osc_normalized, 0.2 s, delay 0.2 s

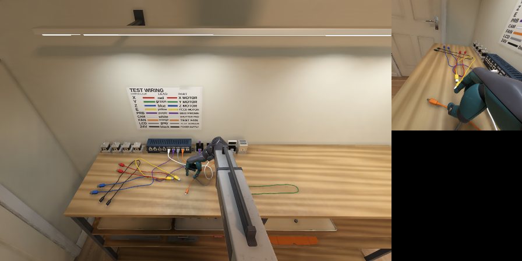R 591 -1 920, -38 32 -87, 64 77 1, 11, tips 15 26 122, 15 68 123, 6 36 87, -8 31 78, -18 32 71. Base. Camera 35 145 1704, 74 -23 -64, -30 -95 0

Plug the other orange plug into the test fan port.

[0.001, 0.000, -0.003, 0.000, -0.005, 0.007, 0.76, 0.000, 0.000, 0.000, 0.000, 0.000, 0.000, 0.000, 0.000, 0.000, 0.000, 0.000, 0.000, 0.000, 0.000, 0.000, 0.000, 0.000, 0.000]
